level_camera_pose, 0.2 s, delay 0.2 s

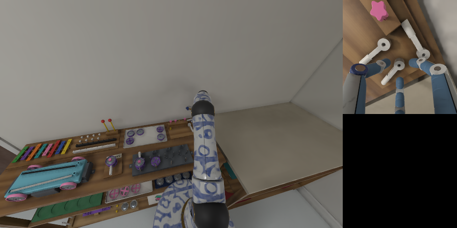R 206 667 657, -2 100 0, 78 2 62, 45, tips 0 -30 147, 26 15 147, -27 16 147. Base. Camera 1485, 0 66 75, 100 0 0
R551667414498600500578502562045t500500500i500500500m500500500 B500500500

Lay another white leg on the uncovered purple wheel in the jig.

R551670414498600500578502562029t500508500i492495500m507496500
